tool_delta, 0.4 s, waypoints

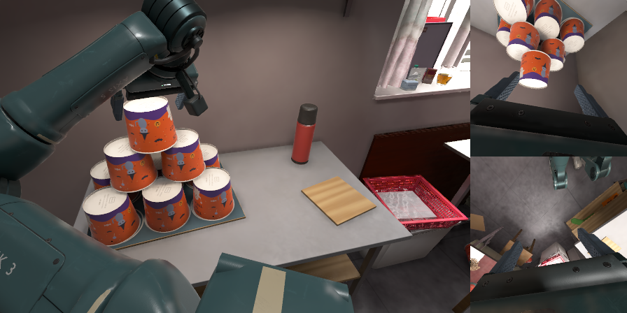R 551 254 164, 0 100 0, -96 0 28, 110. L -161 200 449, -42 77 47, -81 -8 -58, 110. Base. Camera 1259, 0 57 82, 100 0 0

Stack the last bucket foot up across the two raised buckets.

done
